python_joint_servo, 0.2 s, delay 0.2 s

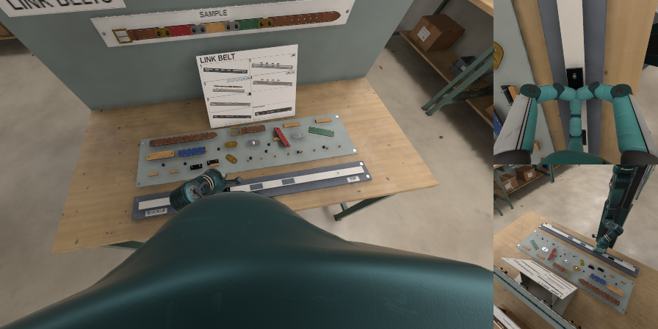R joints -34 -8 131 -45 -98 -130, 348 59 23, 10 -12 -99, -83 54 -15, 0, tips 0 -8 136, 8 5 136, -7 4 136. Torso joints 695. Base. Head -8 62. Camera 93 -9 713, 46 -7 -89, -15 -99 0
arm.servo_j([-0.590, -0.147, 2.288, -0.790, -1.709, -2.276])
arm.gripper.move(0.000)
arm.move_thumb(0.000, -0.008, 0.136)
arm.move_index(0.008, 0.005, 0.136)
arm.move_middle(-0.007, 0.004, 0.136)
torso.move(0.695)
base.move(0.000, 0.000, 0.000)
head.move(-0.146, 1.089)

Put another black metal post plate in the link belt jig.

arm.servo_j([-0.604, -0.152, 2.274, -0.794, -1.707, -2.254])
arm.move_thumb(0.000, -0.004, 0.134)
arm.move_index(0.001, 0.001, 0.131)
arm.move_middle(-0.001, 0.001, 0.132)
